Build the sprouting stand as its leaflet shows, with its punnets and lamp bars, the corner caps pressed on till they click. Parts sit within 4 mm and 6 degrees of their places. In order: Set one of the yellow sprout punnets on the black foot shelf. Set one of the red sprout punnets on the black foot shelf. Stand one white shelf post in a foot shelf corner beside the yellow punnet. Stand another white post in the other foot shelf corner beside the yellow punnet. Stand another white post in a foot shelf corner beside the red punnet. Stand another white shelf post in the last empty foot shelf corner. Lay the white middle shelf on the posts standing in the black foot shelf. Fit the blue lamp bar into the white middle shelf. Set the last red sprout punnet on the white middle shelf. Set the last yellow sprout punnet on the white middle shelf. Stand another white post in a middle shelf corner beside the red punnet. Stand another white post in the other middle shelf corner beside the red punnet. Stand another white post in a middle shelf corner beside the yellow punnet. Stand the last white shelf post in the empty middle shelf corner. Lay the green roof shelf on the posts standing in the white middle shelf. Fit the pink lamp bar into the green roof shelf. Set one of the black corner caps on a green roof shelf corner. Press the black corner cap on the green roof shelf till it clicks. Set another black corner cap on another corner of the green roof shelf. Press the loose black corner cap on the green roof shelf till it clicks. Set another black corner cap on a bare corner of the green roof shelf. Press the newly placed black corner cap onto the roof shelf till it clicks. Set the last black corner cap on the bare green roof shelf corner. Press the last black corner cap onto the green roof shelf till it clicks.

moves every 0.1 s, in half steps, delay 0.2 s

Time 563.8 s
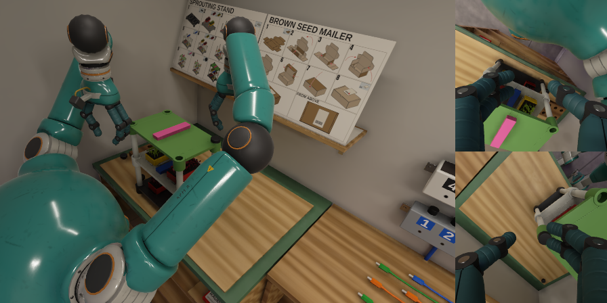C534 R512590412500600500401500488039t500471645i512528647m488528646e515567343 L435591394500600500406500535043t500531645i512471647m488470647e414561458

B500494467
B500498486
hold
hold
hold
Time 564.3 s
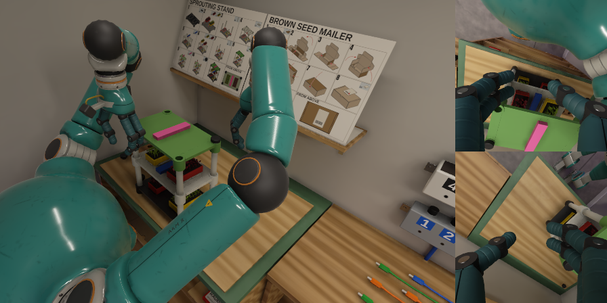C534 R521590395500600500400500500039t500471645i512528647m488528646e516567330 L443591387500600500412500547043t500531645i512471647m488470647e427561454

hold
L501482501
L502468510
L506480531501500499500
L511502558504500499500
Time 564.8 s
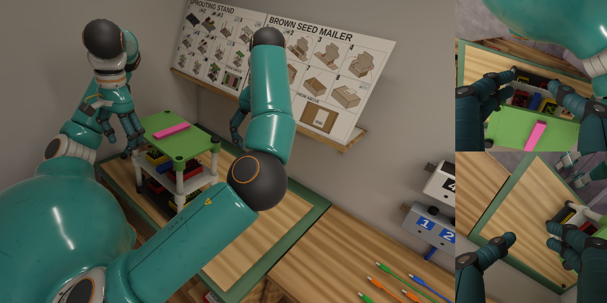C534 R521590396500600500400500500039t500471645i512528647m488528646e516567331 L443589388500600500412500547043t500531645i512471647m488470647e427560454

L515514582506500497500
L518518599506500497500e447534555
L518522604506500497500e417524551
L518522604507500496500e407518541
L518520604507500496500e416518529
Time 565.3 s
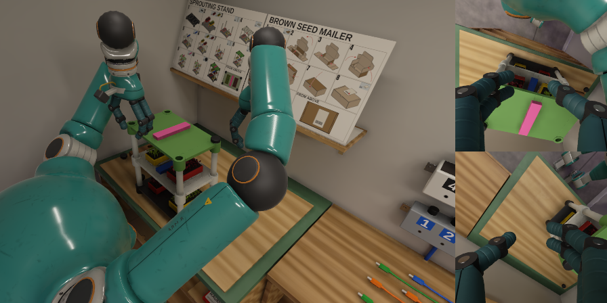C534 R521590396500600500400500500039t500471645i512528647m488528646e516567330 L446590408502600504412500547043t500531645i512471647m488470647e415568466

L520520603507500496500e427520524
L520520603507500496500e437522519
L520520603507500496500e451524516
L520520603507500496500e459528516
L520520603508500497500e468528516
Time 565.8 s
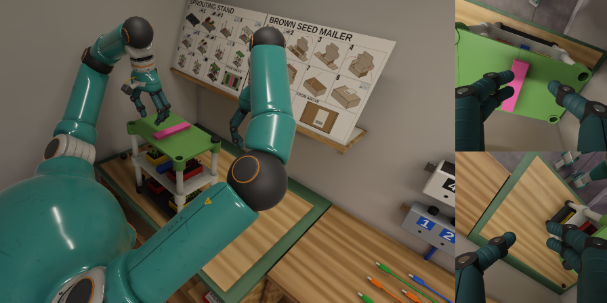C534 R521590396500600500400500500039t500471645i512528647m488528646e516567330 L451596437505599509411501546043t500531645i512471647m488470647e396574473

L520520603510500496500
L520522603508500494500
L521522604507500496500
L521520604507500496500
L521520602507500496500
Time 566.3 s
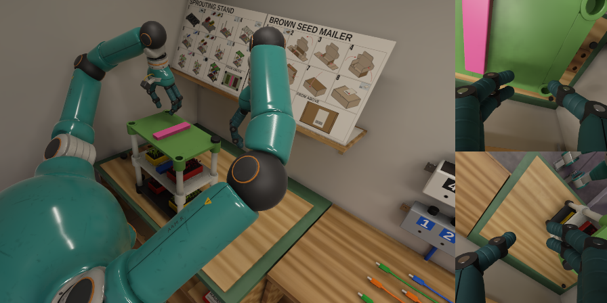C534 R521590396500600500400500500039t500471645i512528647m488528646e516567330 L456602465509598516411501546043t500531645i512471647m488470647e389582477

L523522603507500496500
L523522603507500496500
L523522603507500496500
L523522603508500494500e506504503
L521524602508500494500
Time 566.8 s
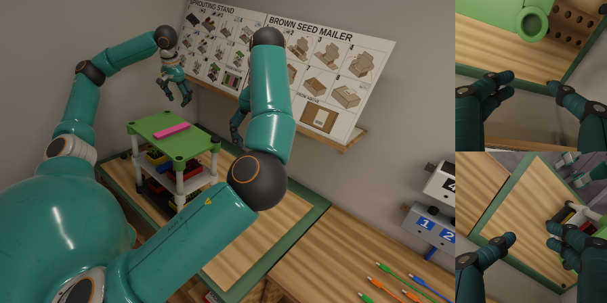C534 R521590396500600500400500500039t500471645i512528647m488528646e516567330 L460608494512597521411501546043t500531645i512471647m488470647e389587479

L521534593507500496500
L521552582506500497500
L515570562504500496500
L510582541
L505586521
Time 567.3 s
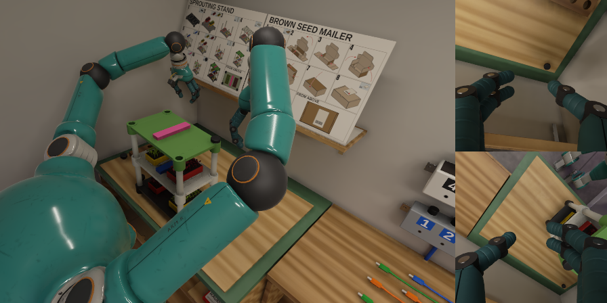C534 R521590396500600500400500500039t500471645i512528647m488528646e516567330 L465619519514595527411501546043t500531645i512471647m488470647e391590480

L503588506501500499500
L501590501
L501588499
L501588499e490512502
L499590499e496508501
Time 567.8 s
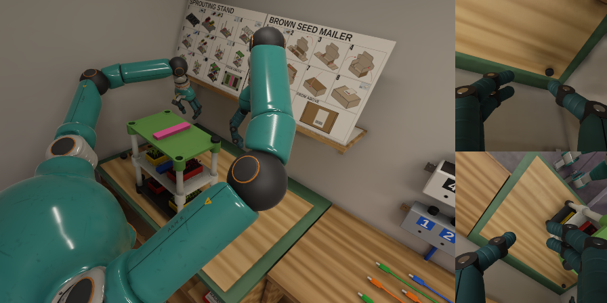C534 R521590396500600500400500500039t500471645i512528647m488528646e516567330 L466643524515595528411501546043t500531645i512471647m488470647e388596482

L500588500
L500588500
L499576499
L499556499
L501530499
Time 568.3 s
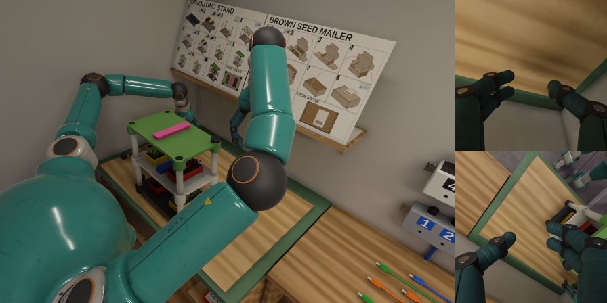C534 R521590396500600500400500500039t500471645i512528647m488528646e515567331 L466666523515595528411501546043t500531645i512471647m488470647e388600483

hold
hold
hold
L499502524
L498506548
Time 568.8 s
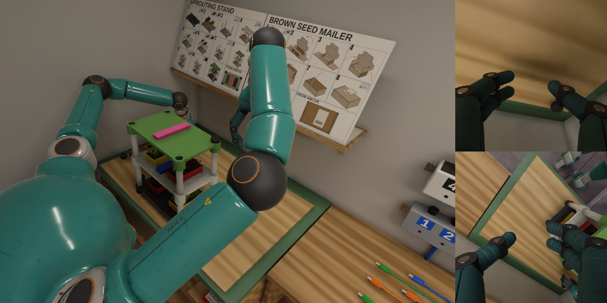C534 R521590396500600500400500500039t500471645i512528647m488528646e516567331 L466672523515595528411501546043t500531645i512471647m488470647e389600483

L499508564
L498508571
L497508572
L497508572
L500508572
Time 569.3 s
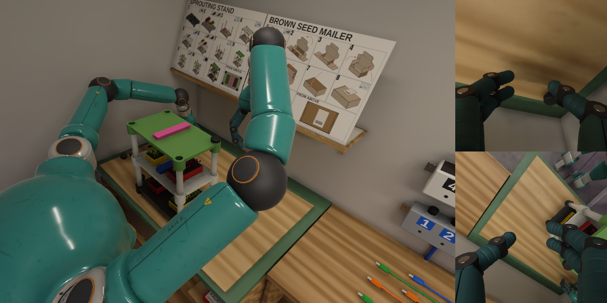C534 R521590396500600500400500500039t500471645i512528647m488528646e516567331 L465674540515595528411501546043t500531645i512471647m488470647e395603485

L500510572e550520504
L499514564500500500500e552520501
L499518552t500496500i500504500m500504500
L498530531t500495500i500505500m500505500
L497536511t500495500i500505500m500505500
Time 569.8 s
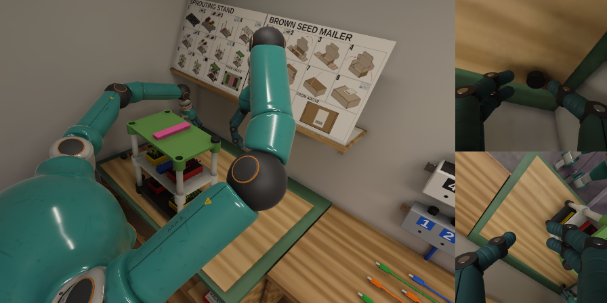C534 R521590396500600500400500500039t500471645i512528647m488528646e516567331 L464677557515595528411501546042t500530645i512471647m488470647e408609485

L499524501t500495500i500505500m500505500
Lt500495500i500505500m500505500
Lt500495500i500505500m500505500
Lt500495500i500505500m500505500
L500500500t500495500i500505500m500505500
